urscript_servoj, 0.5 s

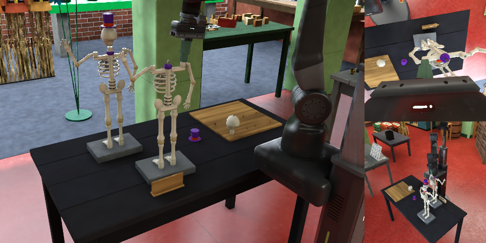R joints -48 15 82 5 77 53, 388 295 453, 1 14 -99, 11 98 14, 0. Torso joints 524. Base. Camera -625 1006 814, 73 -52 -44, -56 -83 3
servoj([-0.8359, 0.2587, 1.4305, 0.0871, 1.3402, 0.9286])
rq_move(255)
set_torso([0.524])
set_base([0.000, 0.000, 0.0000])

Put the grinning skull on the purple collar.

servoj([-0.8353, 0.2542, 1.4086, 0.0870, 1.3664, 0.9302])
set_base([0.000, 0.000, -0.0001])
